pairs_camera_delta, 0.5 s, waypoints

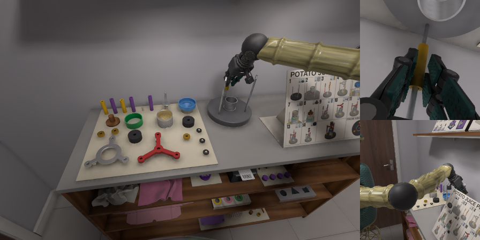R 238 -190 783, -8 25 97, -99 8 -10, 18. Base. Head -3 41. Camera 526, 0 -75 -66

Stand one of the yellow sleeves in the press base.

position x=+0 y=+45 z=+40 rotation rx=+0.1 ry=-0.1 rz=+0.0 grip=-10 | base forward=+0 left=+0 turn_left=+0.0
